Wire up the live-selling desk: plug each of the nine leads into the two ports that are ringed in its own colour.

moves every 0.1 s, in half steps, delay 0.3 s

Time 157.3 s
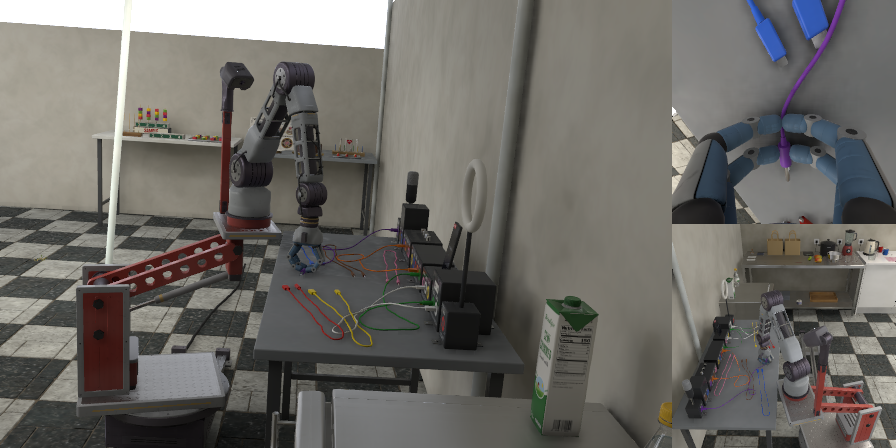C512 R488650769499600497596500473000t518492633i518506633m482513631r482487630e468500800

Ri500492495
Rt500506497i500491495m500493497r500507497
Rt500507496i500490494m500492496r500508496
Rr500509496
R500498500i500489493m500491495r500510495
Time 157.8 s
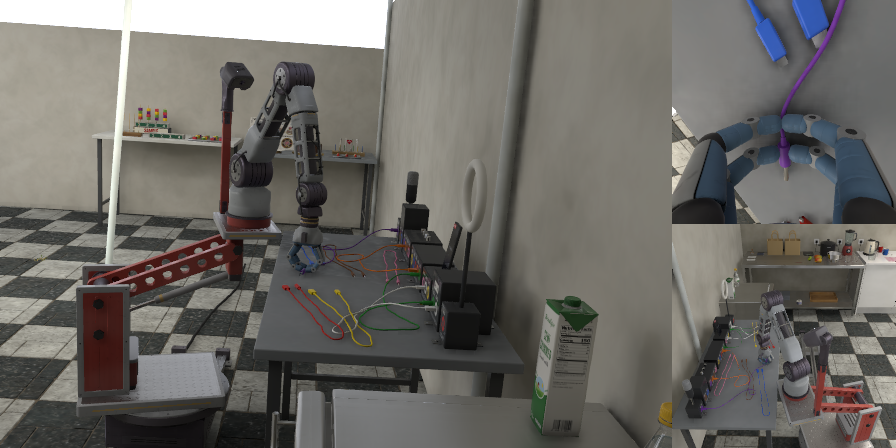C512 R488650769499600497596500473000t518491631i518505632m482512630r482487630e468500800

R500486500t500508495i500488493m500490495
R501470501500498500500i500487492m500489494r500511494
R508450509500488500500t500509494i500486491r500512493
R518438519500476500500m500488493r500513493
R536442543501462501500t500510493i500485490m500487492r500514492
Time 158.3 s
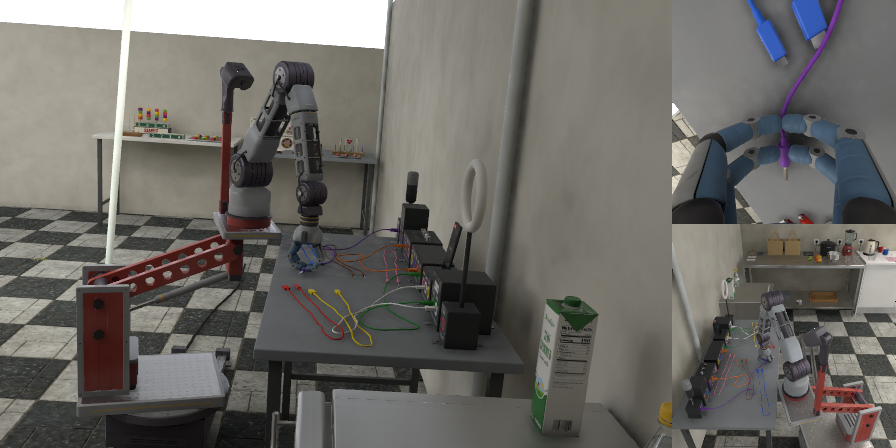C512 R488647769499600497596500473000t518492631i518505632m482512631r482487631e466498802

R552456567500450503500i500484489m500486492
R565472584500438503500t500511492m500485491r500515491
R572482591500430503500i500483488r500516491
R574492596500428503500t501512492i500482487m500484490r500517490
R572496597501428501500i500481487m500483490
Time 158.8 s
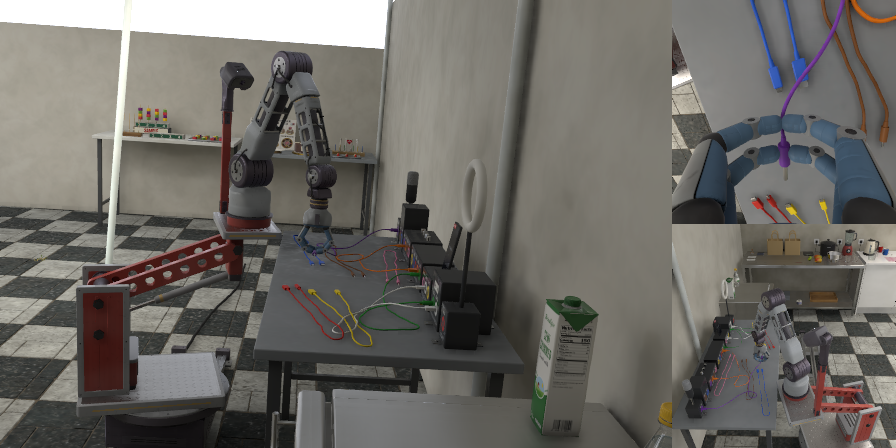C512 R498635782499600496600502508000t518492631i518505631m482512630r482487630e466490817

R572498597501428501500t500513491i500481486m500483489r500518489
R574500596501428501500i500480485m500482488r500519488
R574500596499428501500i500479485m500481488
R575502594499428501500t500514490i500479484m500480487r500520487
R575502594499428501500i500478483m500480486r500521486
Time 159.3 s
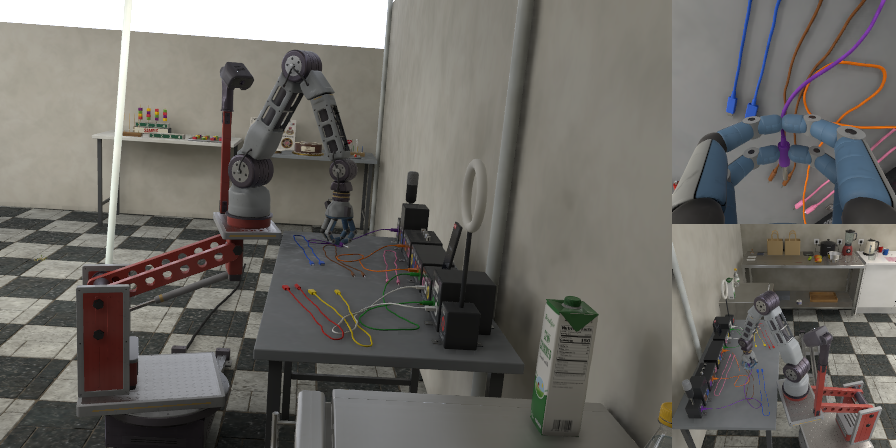C512 R516633806499600494576504565000t518492631i518505631m482512631r482487631e474489831

R577504593500430500500t500515489m500479486r500522486
R578506586500434500500i500477482m500479485r500522485
R578512577500440500500t500516488i500476481m500478484r500523484
R575518556500452500500m500477484r500524484
R568522532500466500500t500517487i500475480m500477483r500524483
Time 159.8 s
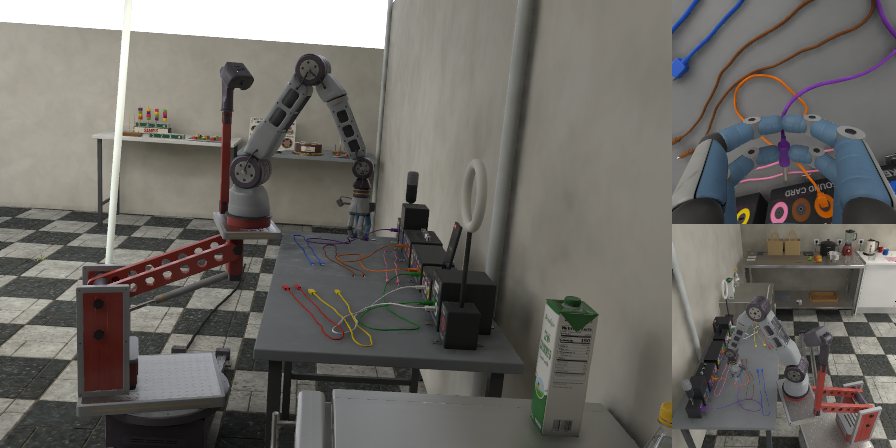C512 R537634831502600493519507598000t518493631i518505631m482512631r482487631e484492843

R556520513500482500500i500474478m500476482r500525482
R541514505t500517486i500473478m500475482
R523508503t500518486i500473477m500475481r500526481
Rt500518485i500472476m500474480r500527480
R501500499500500497500t500519485
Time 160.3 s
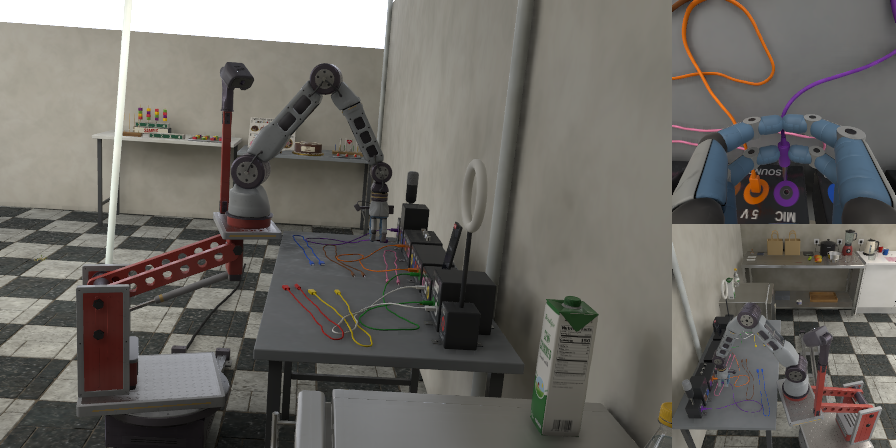C512 R551638838503600493498507600000t518493631i518505631m482512631r482487631e494499847

Ri500471475m500473479r500528479
Rt500520484i500471474m500472478r500529478
Ri500470473r500529477
R504498502t500520483m500471477
R514498500504502499500t500521483i500469472m500471476r500530476
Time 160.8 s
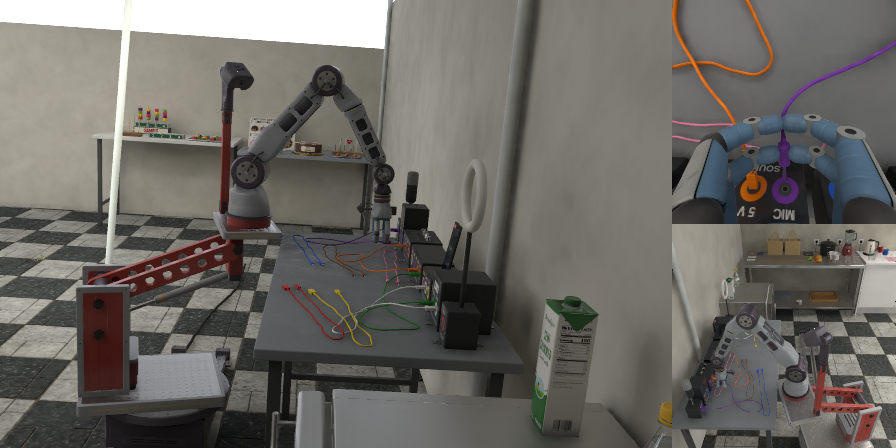C512 R552639838504600493498507600000t518493631i518506631m482512631r482487631e495499847

R520498501t500521482i500469471m500470475r500531475
R518500499i500468470r500531474
R514500500t500522481m500469474
R511500500i500467469m500469473r500532473
R511500500t500523480i500467468m500468472r500533472
R511500500i500467467r500533471
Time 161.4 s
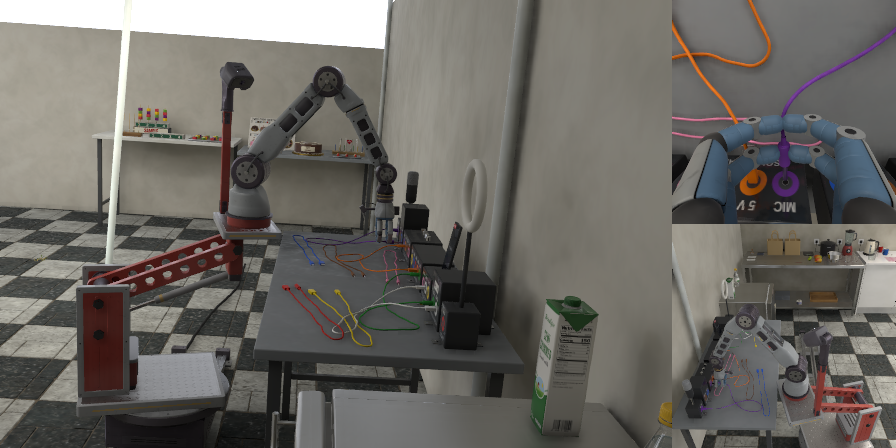C512 R555639838505600495499505600000t518493631i518505631m482512631r482487631e496500846

R510500499t501523479i500466466m500467471
Rm500467470r500534470
Rt500524478i500465465r500534469
Ri500466464m500466468r500535468
Rt499525478i500465464
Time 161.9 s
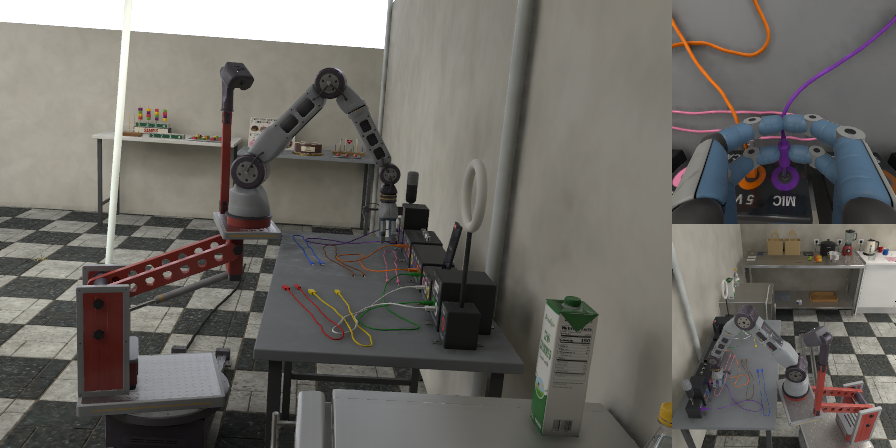C512 R558639838504600495499505600000t519493631i518505631m482512631r482487631e498501846

Rt500525477i500465463m500465467r500536467
Ri500465462m500465466r500536466
R506500500t500525476i500464461r500536465
R514500500m500464465
R517500500i500464460m500464464r500537464
R518500499t500525475
R520500501
R520500501t500526475
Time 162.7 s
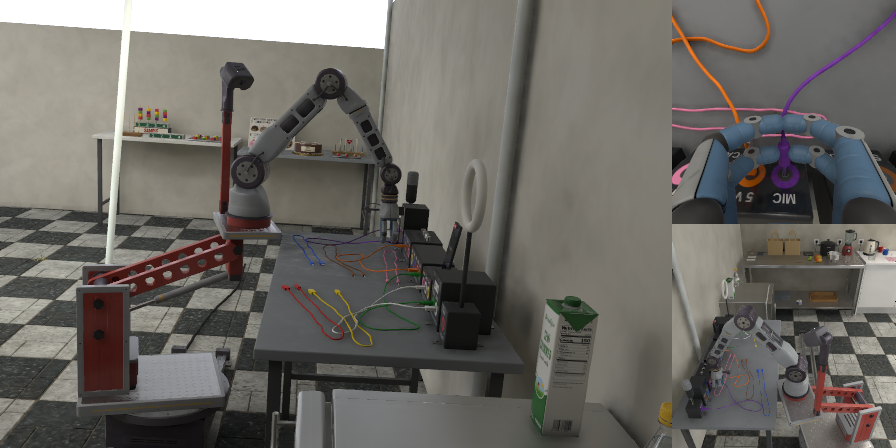C512 R559639838504600495499505600000t519494631i518505631m482512631r482487631e498502846

R523498501
R524500499r500537463
R524500499
R524500499
hold
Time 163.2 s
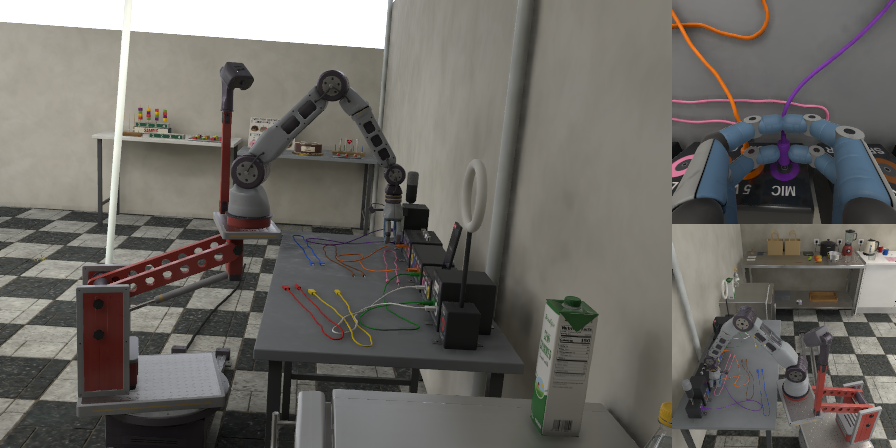C512 R563639838504600495499505600000t519493631i518505631m482512630r482487631e500504847

R516500499
hold
hold
R507500499
R500500500
R499500499
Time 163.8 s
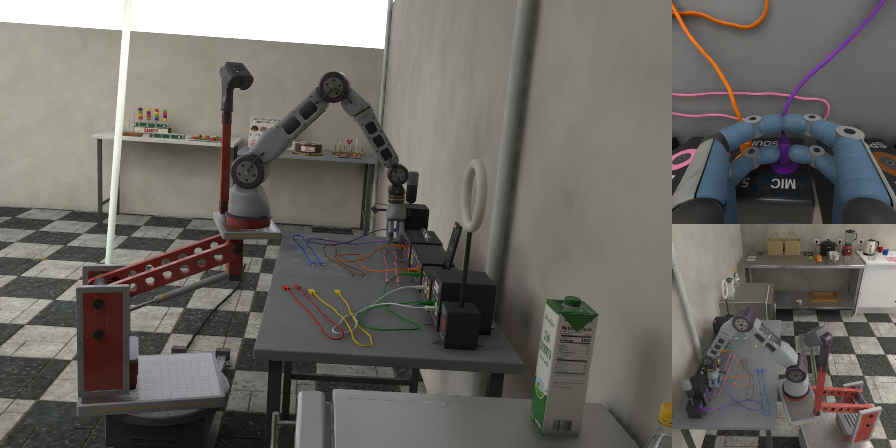C512 R564639838504600495499505600000t519493631i518505631m482512630r482487631e501504847

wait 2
R500500500t500523478i500466465m500466468r500535467
R503500500t500511489i500481483m500478484r500523483
Rt500496498i500503497m500497497r500504497
Rt500490500i500512500m500505500r500496500
Rt499490500i500514500m500506500r500495499
R500498500i500513501m500507501r500494500
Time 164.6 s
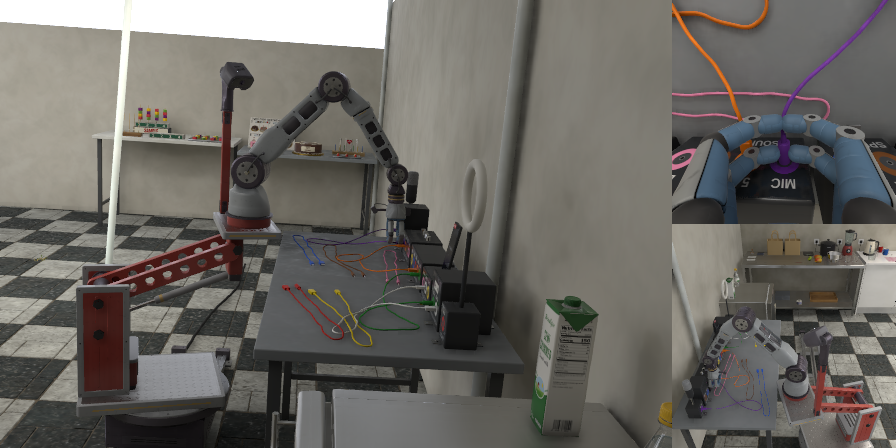C512 R564639838504600495499505600000t519492630i518506630m482512631r482488631e501504847

R493486501t500498500i500505500m500503500r500497500
R486474500500502500500i500500501
R475462494500510500500i500498500m500499500
R465462483501522501500
R454472460501536501500i500499500
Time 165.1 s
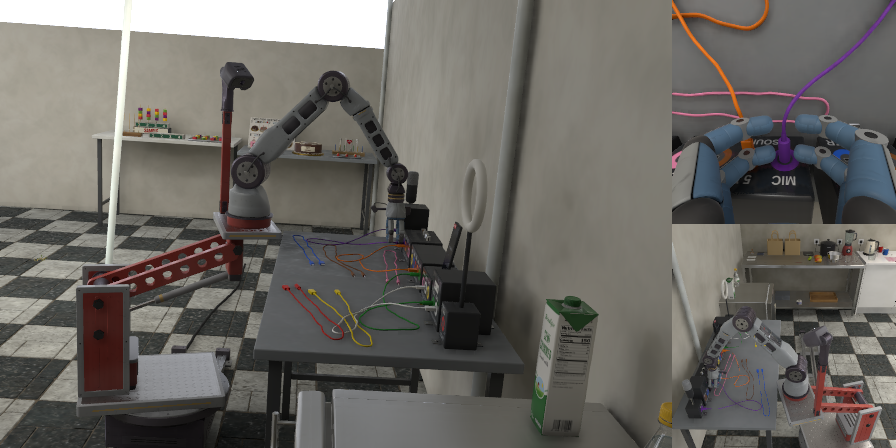C512 R564636838505600495499505600020t518483630i518519630m482518630r482483630e499502847

R448488433503546500500
R442498412503556500500
R441502402501562499500
R439506398500564500500
R441508396500564500500
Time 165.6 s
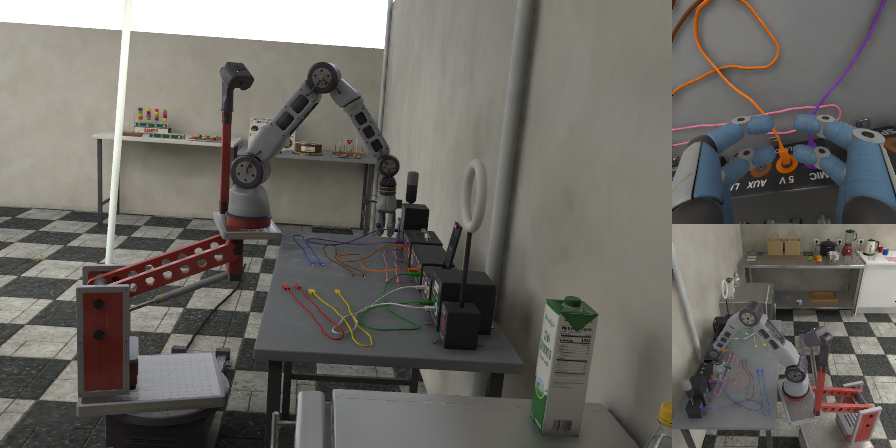C512 R552630826503600495531503595018t519483630i518517631m482517631r482483630e490496841

R442510395503564500500
R442510395501564499500
R441516396501564499500
R442520401500564500500
R447528409500560500500
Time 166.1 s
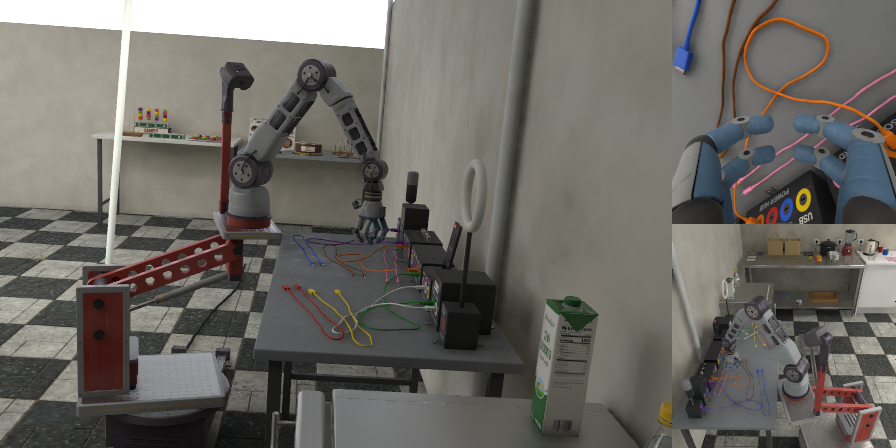C512 R538633800501600496577501564018t519483630i518517631m482517631r482483630e484496827

R456530424500552500500
R468532442499542499500
R477530461499530499500
R489518480500516500500
R496508493500506500500
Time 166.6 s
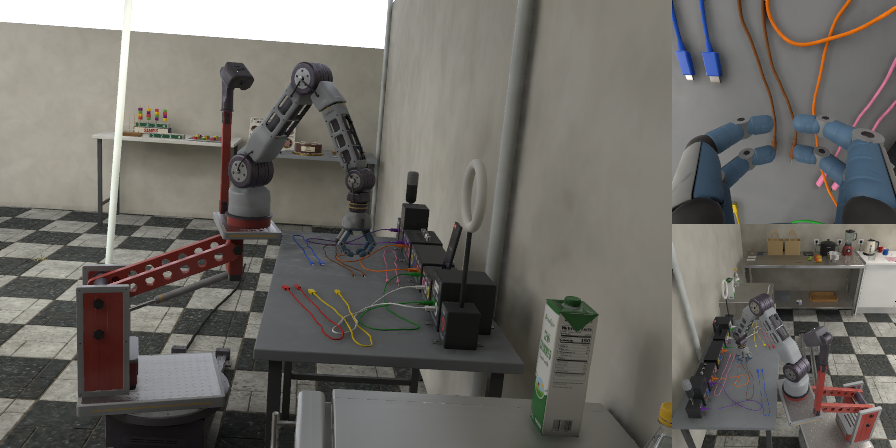C512 R526639779500600497598500521018t519483630i518517631m482517631r482483630e482500813

hold
hold
hold
R505510487500500494500r500501500
R509520475500500489500
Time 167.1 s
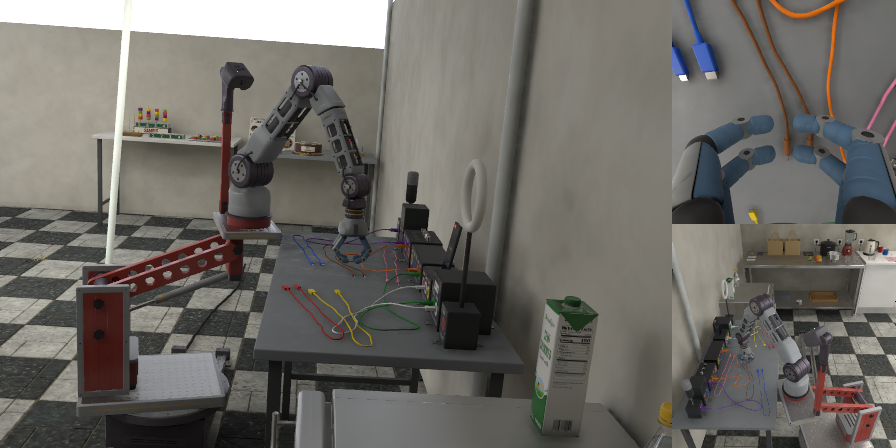C512 R524642776501600497599500513018t519483630i518517631m482517631r482483630e482501811

R508532476502500484500
R505534487503498486500
R500532494
R500524497499500496500
R500514500
hold
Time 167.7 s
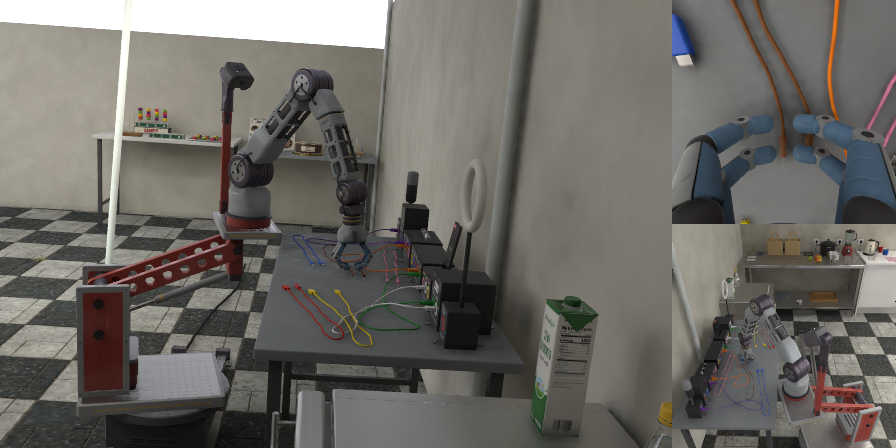C512 R526648772510599498599490514018t519483630i518517631m482517631r482483630e483505805

hold
Rt500501500i500498500m500498500r500501500
Rt500505500i500495500m500495500r500505500
Ri500495500
Ri500495500m500495500r500505500
Rt500503500i500495500m500495500r500505500
